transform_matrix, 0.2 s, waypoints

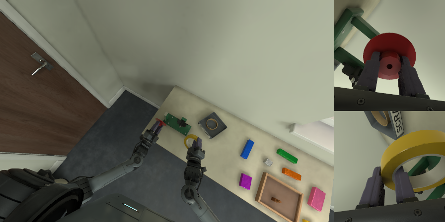R 391 -104 156, 89 4 -46, -43 44 -79, 21. L 410 158 105, 99 -17 0, 9 52 85, 33. Base. Camera 212 22 931, 35 14 -93, 38 -92 0
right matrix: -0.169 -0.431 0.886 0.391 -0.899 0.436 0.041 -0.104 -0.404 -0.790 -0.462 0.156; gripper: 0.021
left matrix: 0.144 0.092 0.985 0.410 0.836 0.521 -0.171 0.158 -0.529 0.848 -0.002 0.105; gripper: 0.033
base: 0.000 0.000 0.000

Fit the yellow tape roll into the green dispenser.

right matrix: -0.066 -0.362 0.930 0.393 -0.938 0.340 0.066 -0.074 -0.341 -0.868 -0.362 0.161; gripper: 0.009
left matrix: 0.144 0.092 0.985 0.410 0.837 0.519 -0.171 0.159 -0.528 0.849 -0.003 0.105; gripper: 0.021
